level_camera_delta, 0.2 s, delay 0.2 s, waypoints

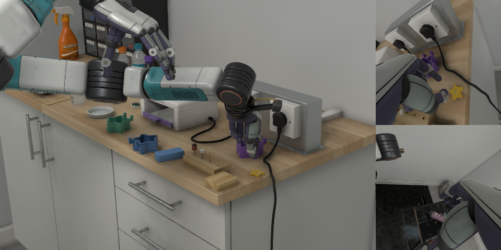R -94 285 1068, 0 100 0, 99 0 -12, 93, tips 15 -10 122, 21 103 119, 4 105 123, -13 105 119, -28 101 98. L 129 568 1354, -1 100 -2, -26 -3 -97, 0, tips 21 -45 120, 21 -83 123, 7 -36 87, -9 -32 81, -18 -32 72. Camera 627, -1 34 94, 100 3 0

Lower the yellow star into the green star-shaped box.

R500500500500500500500 L500504499500500500501t500501500i500500500m500500501r500500500l500500501
